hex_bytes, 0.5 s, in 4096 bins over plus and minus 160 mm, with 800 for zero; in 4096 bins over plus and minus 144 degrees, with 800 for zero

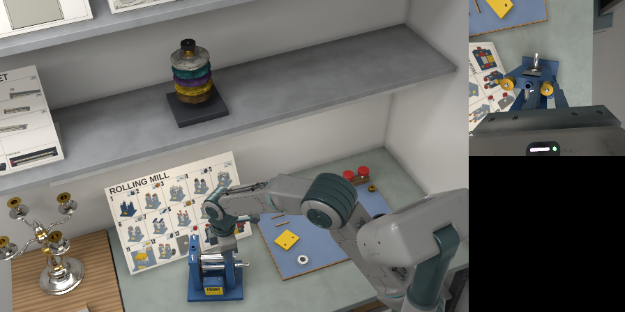R -100 1239 917, 1 100 1, 23 0 -97, 25. Base. Camera 1417, -4 68 73, 100 6 0

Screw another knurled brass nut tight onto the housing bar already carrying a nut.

800800800800800800A36800800800
